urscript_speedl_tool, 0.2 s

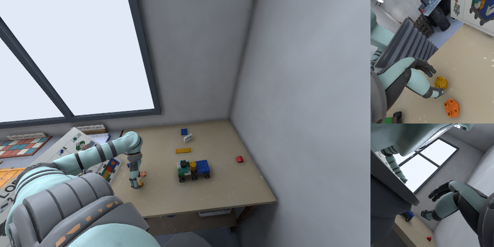R 183 467 -28, -44 50 74, -26 -87 43, 35, tips 13 16 104, 18 63 106, 4 64 105. L -262 582 296, 0 100 0, -16 0 99, 41, tips 12 -13 104, 20 -66 105, 5 -66 105. Base. Head 40 35. Camera 623, -3 62 78, 100 5 0

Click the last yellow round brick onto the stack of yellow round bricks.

speedl(in_tool([0.000, 0.000, 0.000, 0.00, 0.00, 0.00]), a=5) # right
rq_move(145) # right
set_thumb([0.000, 0.000, 0.000]) # right
set_index([0.000, 0.000, 0.000]) # right
set_middle([0.000, 0.000, 0.000]) # right
speedl(in_tool([-0.005, 0.001, 0.059, 0.00, 0.00, 0.00]), a=5) # left
rq_move(126) # left
set_thumb([0.000, 0.000, 0.000]) # left
set_index([0.000, 0.000, 0.000]) # left
set_middle([0.000, 0.000, 0.000]) # left
set_base([0.000, 0.000, 0.00])
set_head([0.00, 0.00])
